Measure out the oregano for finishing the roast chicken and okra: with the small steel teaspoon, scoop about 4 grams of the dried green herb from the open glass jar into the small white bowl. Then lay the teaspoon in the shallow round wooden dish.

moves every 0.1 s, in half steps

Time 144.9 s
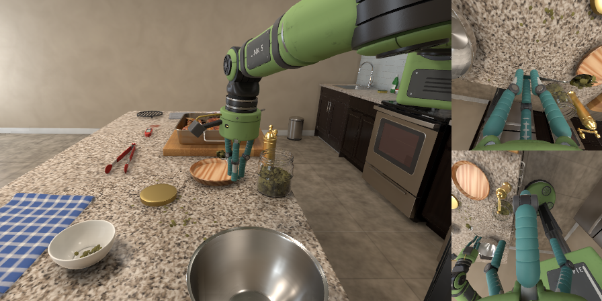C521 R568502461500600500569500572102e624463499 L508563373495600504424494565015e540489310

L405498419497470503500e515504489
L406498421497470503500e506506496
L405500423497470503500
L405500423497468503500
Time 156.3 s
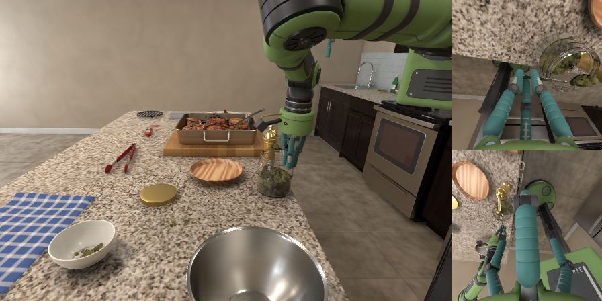C521 R568502461500600500569500572102e624463499 L545568400499600507434494575015e523487334

hold
hold
L492498493
L482496487
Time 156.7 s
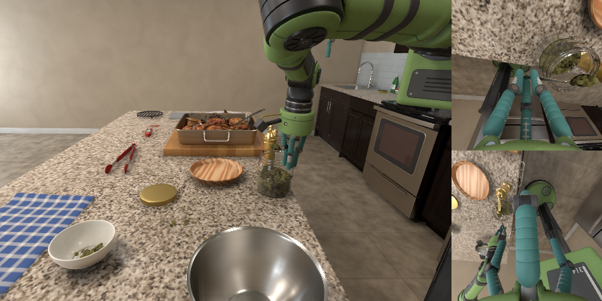C521 R568502461500600500569500572102e624463499 L545568400499600507434494575015e523487334

L465492474499498502500
L450490464
L434486449499496502500
L418484439499496502500
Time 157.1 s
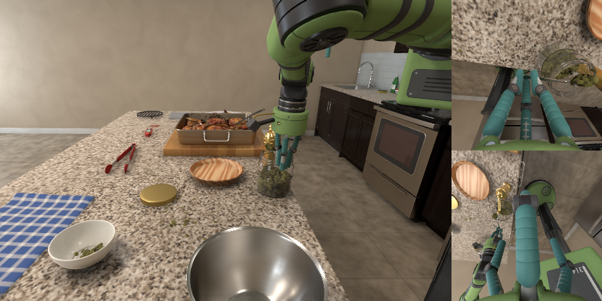C521 R568502461500600500569500572102e624463499 L538567396498600507434493575015e527487326

L407482428497494503500
L401482424497492503500
L400484419497488503500
L400488419497484503500
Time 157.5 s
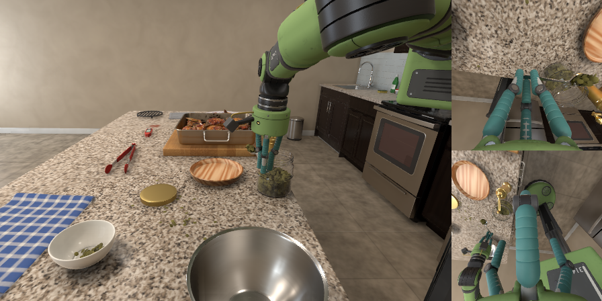C521 R568502461500600500569500572102e624463499 L526564386497600506432493573015e536489314

L402492420497478503500
L404494421499476504500
L406496421499472504500
L406498421497472503500e522510483
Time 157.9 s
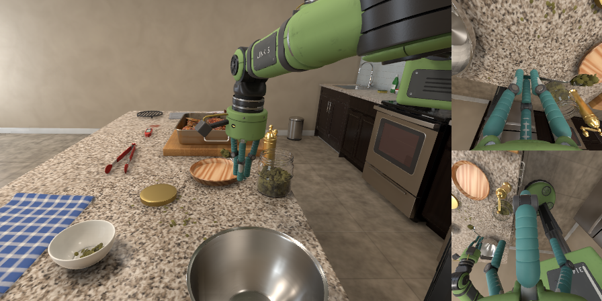C521 R568502461500600500569500572102e624463499 L509563372495600505423493564015e542491308

L407498424497470503500
L407498424497470503500
L406498426497470503500
L406500426497470503500
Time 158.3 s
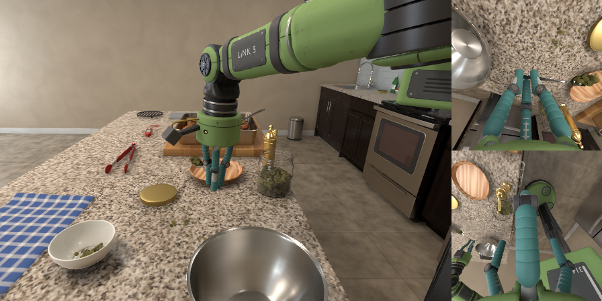C521 R568502461500600500569500572102e624463499 L497563362494600502415493553015e543491307

L407502430497470503500
L406504432497468503500
L409510436497468503500
L413520437497466503500
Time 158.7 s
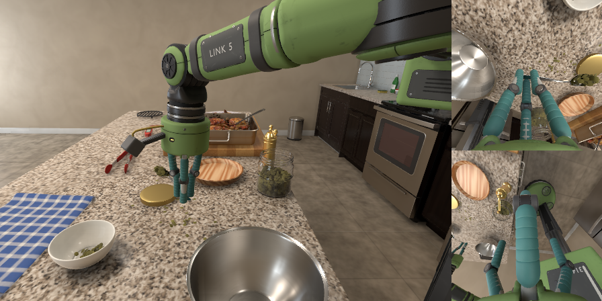C521 R568502461500600500569500572102e624463499 L480563350493600499407493536015e540490310

L417534443497464503500
L420544446497462503500
L423556454495460502500
L426562457493460502500
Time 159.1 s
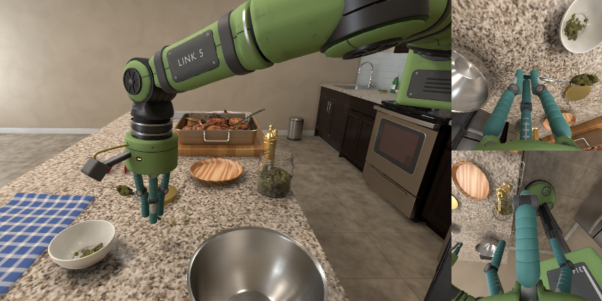C521 R568502461500600500569500572102e624463499 L468569341492600496402493517015e533489317

L431562463489462502500
L436558465482468502500
L446544469472480500500
L455530472460492498500
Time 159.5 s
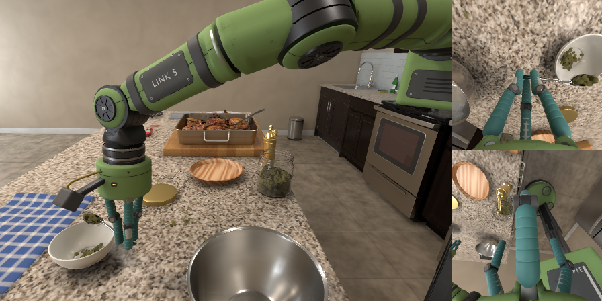C521 R567502461500600500569500572102e624463499 L458578336494599488400494500015e524493332

L464512476448506495500
L469496480438516494500
L474482484429528495500
L475474486425536495500e491532580
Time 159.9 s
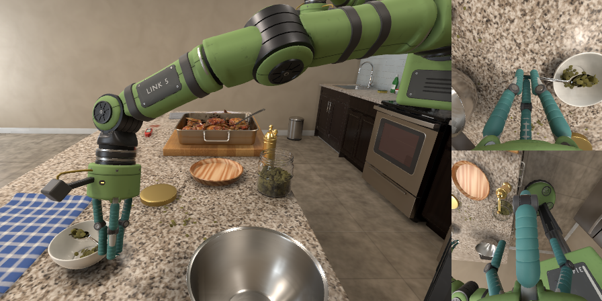C521 R567502461500600500569500572102e624463498 L453579332495592460400497507015e520499349

L476472489422544496500e498528557
L474472490423548499500e500528540
L472472494425552501500e503520520
L471472498428556505500e504514501
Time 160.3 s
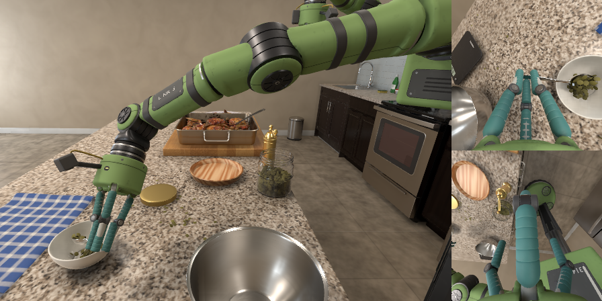C521 R568502461500600500569500572102e624463499 L449575330483569430405506529015e519503356

L472474500429558507500e506514489
L473474505433562509500e504518478
L472476506434564511500e509518471
L474476507438566511500e507518464
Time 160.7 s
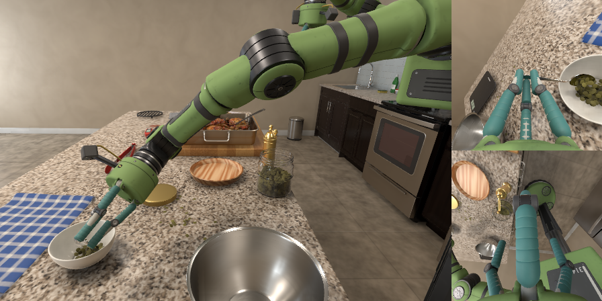C521 R568502461500600500569500572102e624463499 L445571331457539419417519553015e520506354

L473478509442566512500e511520459
L474482512446564512500e517520455
L479484511453558510500e513520460
L482488513460550509500e513516466
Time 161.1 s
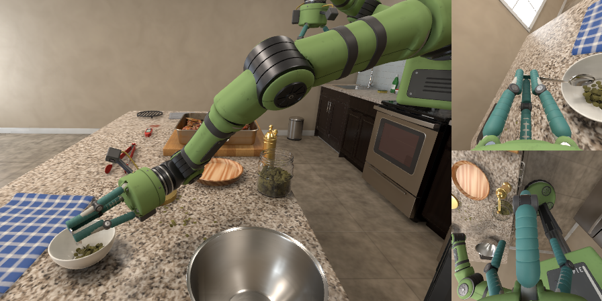C521 R568502461500600500569500572102e624463499 L441568332429513431437533570015e522509348

L488490510470540506500e508510473
L491494507479530505500e509506478
L494496504487518501500e506504483
hold
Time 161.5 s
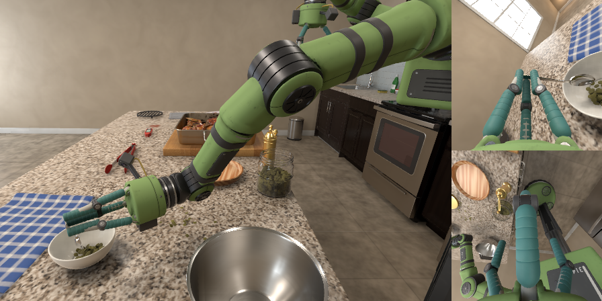C521 R568502461500600500569500572102e624463499 L439567333417502444450542576015e523510344

L497500501498504499500
L500500500
hold
hold
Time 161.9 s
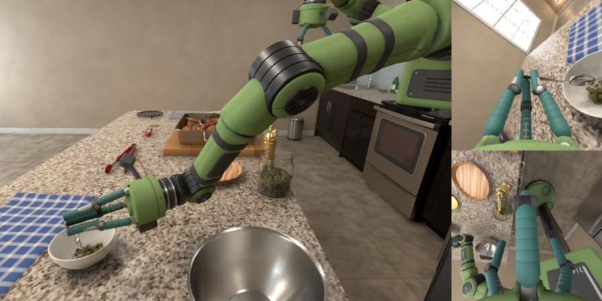C521 R568502461500600500569500572102e624463499 L439567333416502445451542576015e524510343

L512486507505492498500
L529474515510484495500
L554450527521470489500
L578432538530458483500
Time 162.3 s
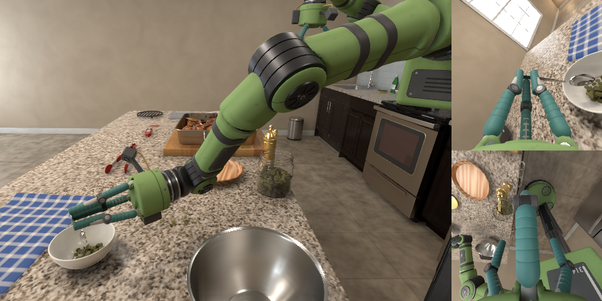C521 R567502461500600500569500572102e624463499 L442564335420506441448540575015e523506341

L597414548537448476500
L614406556543444471500
L625412565542442469500
L629424570540442468500e491454507
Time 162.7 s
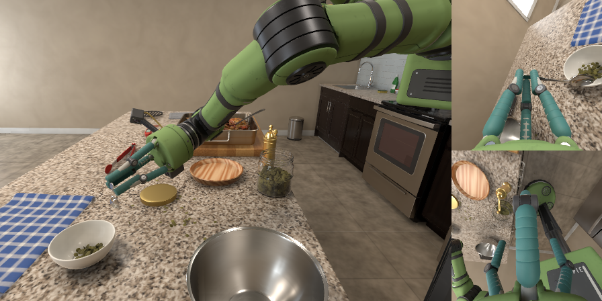C521 R568502461500600500569500572102e624463499 L458551343441530425433533567015e523497335

L621450570530448471500e485458529
L609470567523454474500e478444547
Re498500499 L598484563517460479500e477436560
L605490568517460479500e479428571
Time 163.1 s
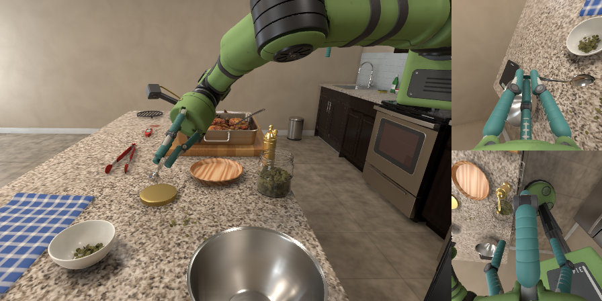C521 R568502461500600500569500572102e624463498 L474545352463547420424534555015e521489340

L622494578517454477500e482432575
L643496591521448474500e486444576
L657498600521442472500e489460573
L662498604522440470500e493478559
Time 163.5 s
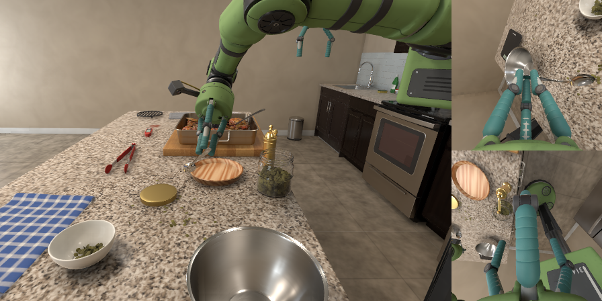C521 R567502461500600500569500572102e624463499 L492544364488558420417538541015e519480351

L662498609524440471500e495490547
L660500608525440469500e496500539
L659500610525438469500e497506531
L655498610521436467500e497512531
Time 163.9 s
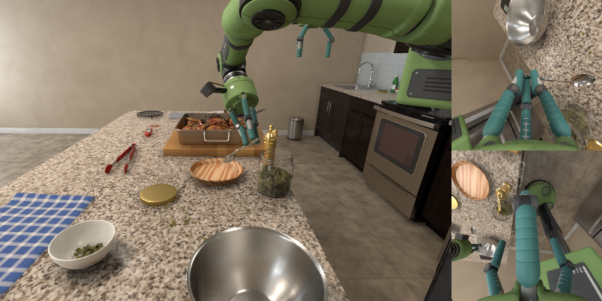C521 R568502461500600500569500572102e624463499 L519544382524568431415549518015e518479358

L650496612518434464500e497518525
L642496611514432463500e497522525
L632496610511430459500
L613504603507434460500
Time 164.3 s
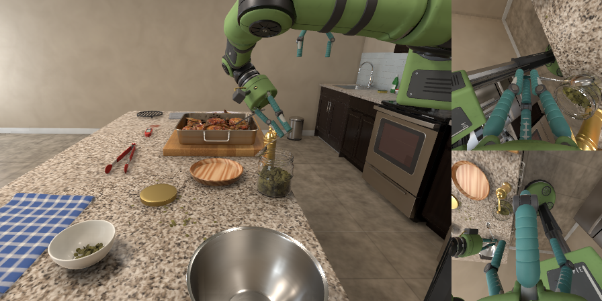C521 R568502461500600500569500572102e624463498 L541544398557566450423563495015e517482362

L587518591502442460500
L557536571497454463500
L525556552491470467500
L502568535490482470500
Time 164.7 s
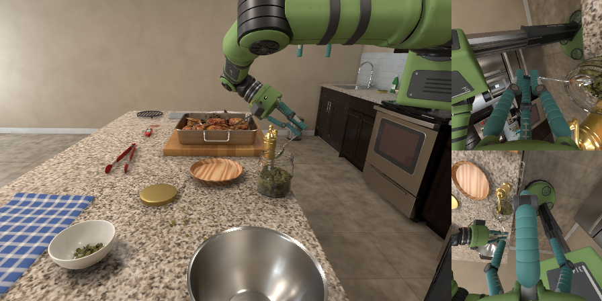C521 R568502461500600500569500572102e624463498 L552547410580552468441577477015e517489365

L487574523490492477500e510562559
L483570517492496482500e512556558
L480562514492498486500
L478556513493500489500
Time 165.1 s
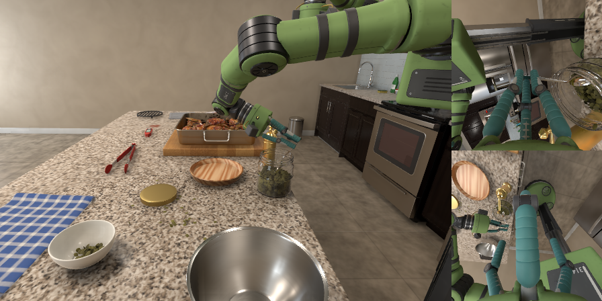C521 R567502461500600500569500572102e624463499 L550558413586540469451582470015e519499374

L476548512495500492500
L475542514
L475534514
L478528513501500503500
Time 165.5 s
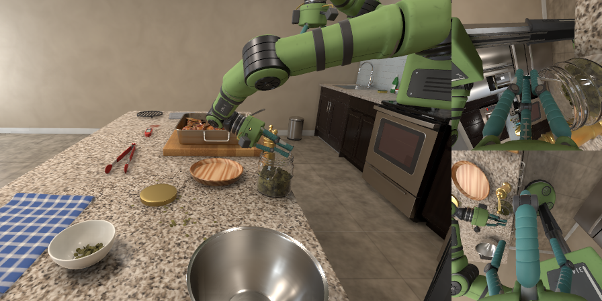C521 R568502461500600500569500572102e624463499 L546565415588536468455583468015e522506382

L481522512505500510500
L486514508508502518500
L492508503513502527500
L501500498518506532500
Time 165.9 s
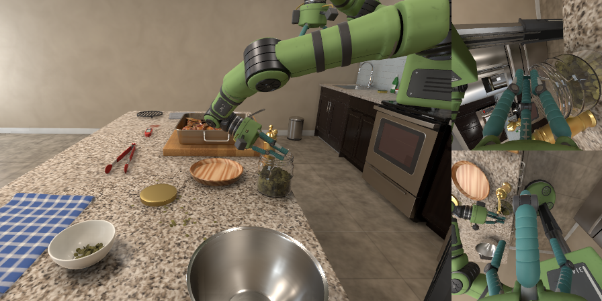C521 R568502461500600500569500572102e624463499 L544568417585543469449581471015e522505383

L507494492521510536500e476436450
L511488487522518538500
L513488482524526539500
L516488476524534539500
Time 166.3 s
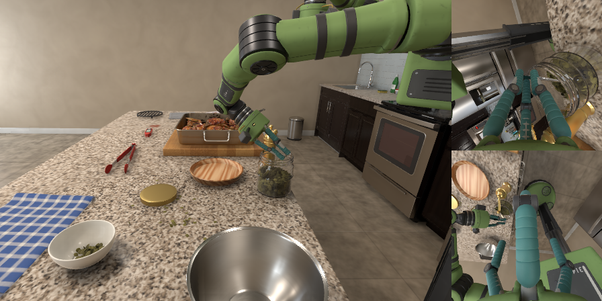C521 R567502461500600500569500572102e624463499 L545567416574559469434573482015e519496375

L513492471526542540500
L510494468528546538500
L505496465530548539500
L500498466533550536500
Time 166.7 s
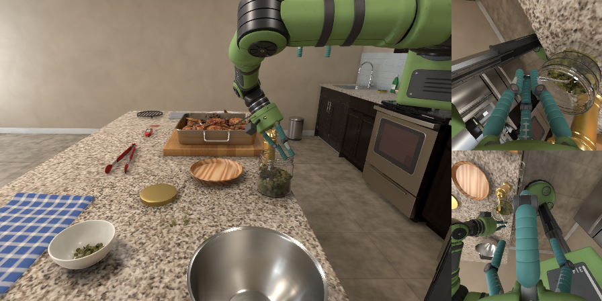C521 R568502461500600500569500572102e624463499 L547566412553577465419558507015e517488369

L496500464533550536500
L492504465536548535500e501468441
L489506468538548534500
L484508468541546533500
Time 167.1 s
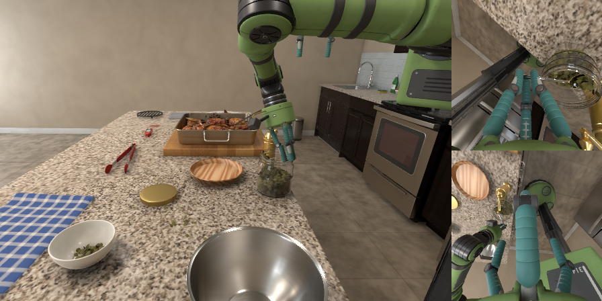C521 R568502461500600500569500572102e624463499 L546566405524593471416535541015e517483360

L483512470544544530500
L480512473545542528500
L478510479546540524500e525520383
L480506486542534520500e529530389
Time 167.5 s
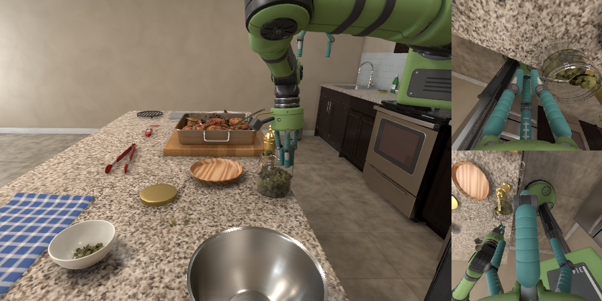C521 R568502461500600500569500572102e624463499 L543568401505599491425510565015e519483346

L483504489536526513500e532530403
L488502493524518509500e526520433
L491500496e517510461
Le506504485
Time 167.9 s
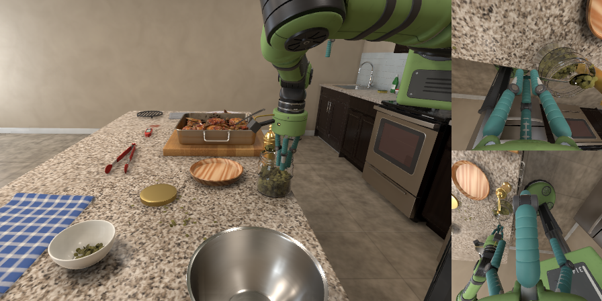C521 R568502461500600500569500572102e624463499 L541568400499600506433495574015e524487333

hold
hold
hold
hold
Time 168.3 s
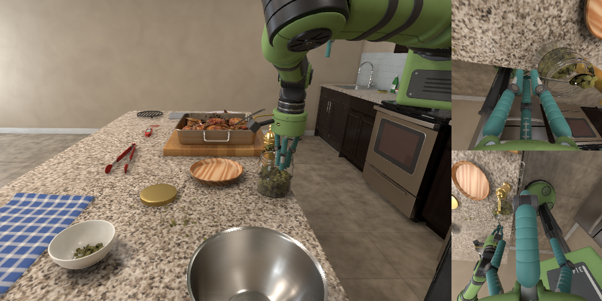C521 R567502461500600500569500572102e624463499 L540568400498600507434494575015e524487332

hold
hold
hold
hold
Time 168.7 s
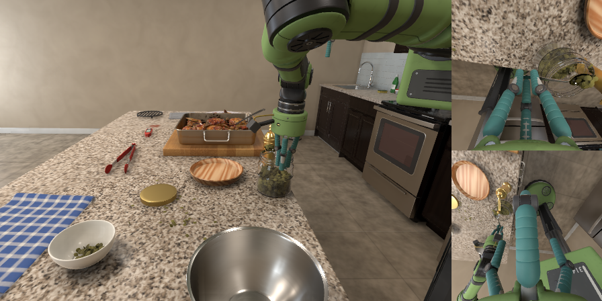C521 R568502461500600500569500572102e624463499 L540568400498600507434494575015e524487332

hold
hold
hold
hold
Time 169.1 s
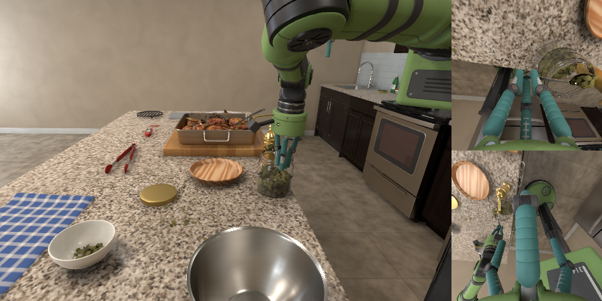C521 R568502461500600500569500572102e624463499 L540568400498600507434494575015e524487332

hold
hold
hold
hold
hold
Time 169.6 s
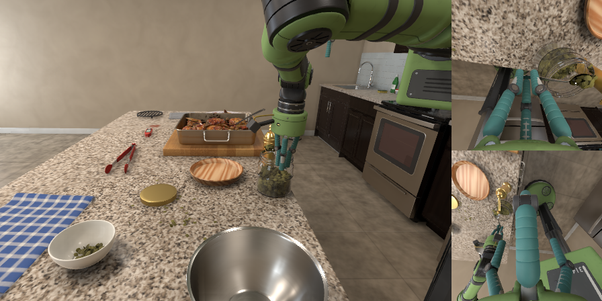C521 R568502461500600500569500572102e624463499 L540568400498600507434494575015e524487332

hold
hold
hold
hold
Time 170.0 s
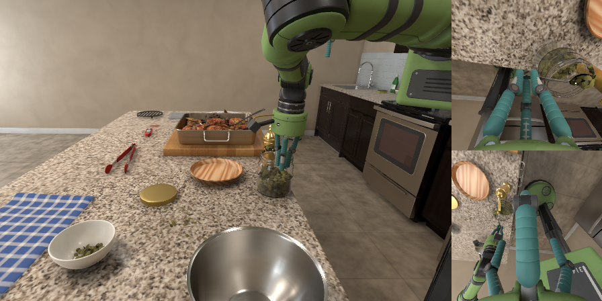C521 R568502461500600500569500572102e624463499 L540568400498600507434494575015e524487332

hold
hold
hold
hold
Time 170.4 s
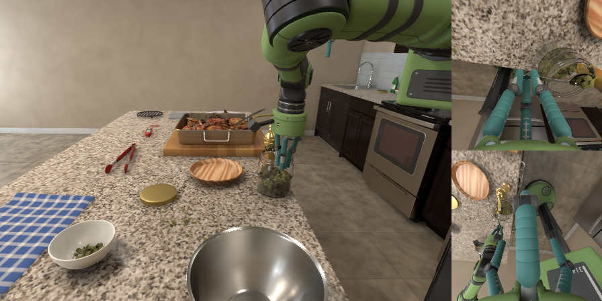C521 R568502461500600500569500572102e624463499 L540568400498600507434494575015e524487332

hold
hold
hold
hold
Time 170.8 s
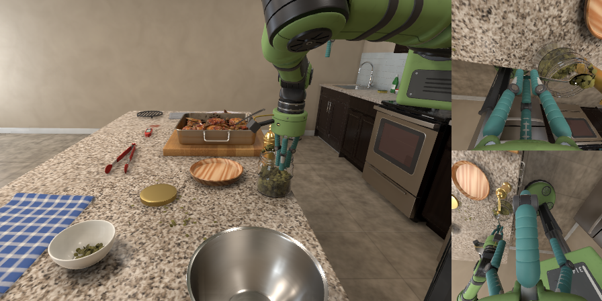C521 R568502461500600500569500572102e624463499 L540568400498600507434494575015e524487332

hold
hold
L492498493
L480496484
L464490471
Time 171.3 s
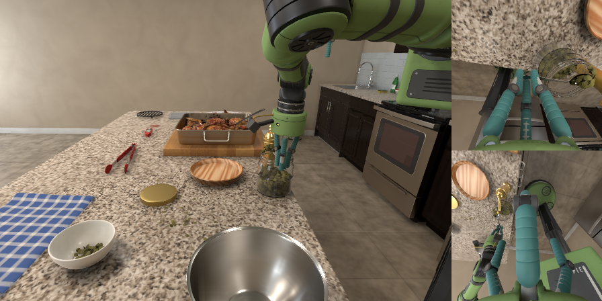C521 R568502461500600500569500572102e624463499 L540568399498600507434494575015e525487331

L449486459499498502500
L431482446
L418482435499496504500
L406482426497492503500
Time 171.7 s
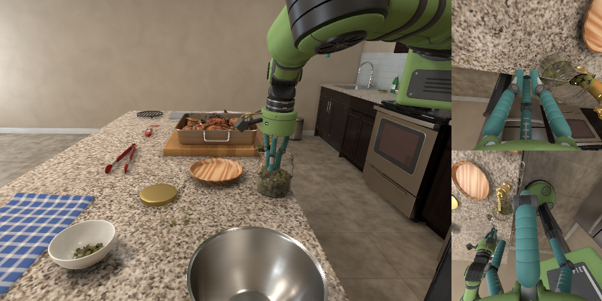C521 R568502461500600500569500572102e624463499 L530566392498600507433494574015e530488321

L400482419497488503500
L399484417497484503500
L400488415499480504500
L402492416499476504500
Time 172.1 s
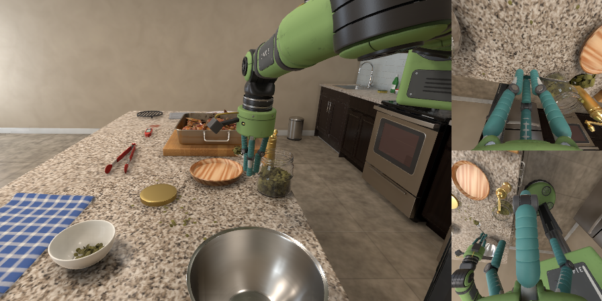C521 R568502461500600500569500572102e624463499 L515563380496600505428493569015e538490312

L403494416499474504500
L406496420497472503500
L406498420497470503500
L406498421497468503500
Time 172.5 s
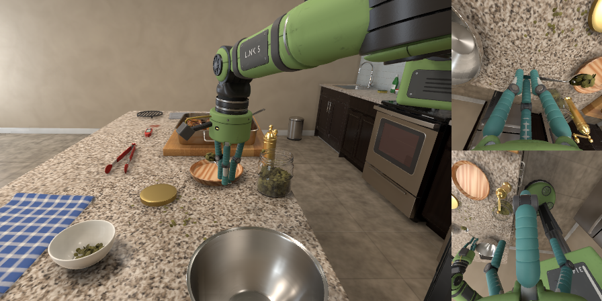C521 R568502461500600500569500572102e624463499 L501563367494600504419493558015e542491308

L406498421497468503500
L405500423497468503500
L406502426497468503500
L407506428497468503500
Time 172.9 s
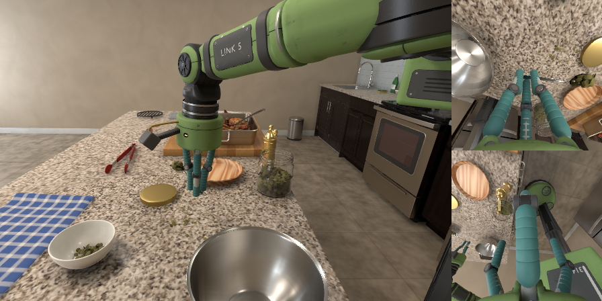C521 R568502461500600500569500572102e624463499 L488563357493600501411493546015e541490309

L408512431497466503500
L411524436497464503500
L416536440497462503500
L420550446497460503500e453496557
